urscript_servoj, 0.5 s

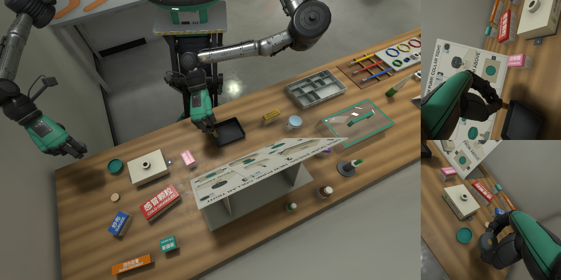R joints 36 65 -40 86 94 -57 -43, 501 -356 973, 0 -1 -100, 69 73 -1, 34, tips 15 22 124, 24 71 125, 6 72 125, -10 43 56, -22 42 51. L joints 66 30 -99 115 20 -94 72, 404 67 933, 7 40 -92, -98 18 0, 2, tips 16 -38 124, 24 -53 125, 6 -57 126, -11 -43 56, -22 -42 51. Torso joints 377. Base. Camera 764 99 1517, -46 -4 -89, 0 100 -4
servoj([0.6268, 1.1378, -0.6922, 1.4930, 1.6426, -1.0015, -0.7551]) # right
rq_move(164) # right
set_thumb([0.015, 0.022, 0.124]) # right
set_index([0.024, 0.071, 0.125]) # right
set_middle([0.006, 0.072, 0.125]) # right
set_ring([-0.010, 0.043, 0.056]) # right
set_little([-0.022, 0.042, 0.051]) # right
servoj([1.1564, 0.5284, -1.7230, 2.0054, 0.3489, -1.6429, 1.2609]) # left
rq_move(251) # left
set_thumb([0.016, -0.038, 0.124]) # left
set_index([0.024, -0.053, 0.125]) # left
set_middle([0.006, -0.057, 0.126]) # left
set_ring([-0.011, -0.043, 0.056]) # left
set_little([-0.022, -0.042, 0.051]) # left
set_torso([0.377])
set_base([0.000, 0.000, 0.0000])

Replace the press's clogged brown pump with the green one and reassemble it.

servoj([0.6289, 1.1393, -0.6912, 1.4948, 1.6428, -1.0042, -0.7534]) # right
rq_move(203) # right
set_thumb([0.017, 0.044, 0.118]) # right
set_index([0.022, 0.058, 0.122]) # right
set_middle([0.006, 0.062, 0.122]) # right
servoj([1.1405, 0.6913, -1.8398, 2.1434, 0.2361, -1.6759, 1.2706]) # left
rq_move(255) # left
set_thumb([0.015, -0.046, 0.121]) # left
set_index([0.023, -0.051, 0.124]) # left
set_middle([0.006, -0.049, 0.122]) # left
set_ring([-0.011, -0.043, 0.055]) # left
set_little([-0.021, -0.041, 0.052]) # left
set_torso([0.375])
set_base([0.000, 0.000, 0.0002])
